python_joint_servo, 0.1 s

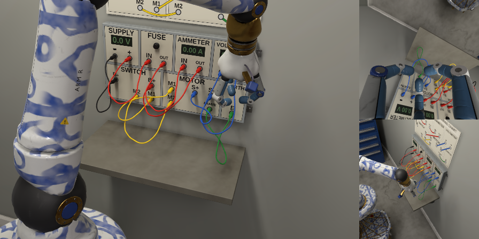R joints 22 8 -15 97 16 62 -130, 466 -225 1118, 31 4 -95, 4 100 5, 23, tips 0 -20 133, 17 9 133, -16 9 133. Torso joints 519. Base. Camera -290 -312 1456, 85 25 -47, 30 -95 5
arm.servo_j([0.381, 0.142, -0.268, 1.702, 0.287, 1.087, -2.270])
arm.gripper.move(0.023)
arm.move_thumb(0.000, -0.020, 0.133)
arm.move_index(0.017, 0.009, 0.133)
arm.move_middle(-0.016, 0.009, 0.133)
torso.move(0.519)
base.move(0.000, 0.000, 0.000)

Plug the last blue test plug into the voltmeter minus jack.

finish()
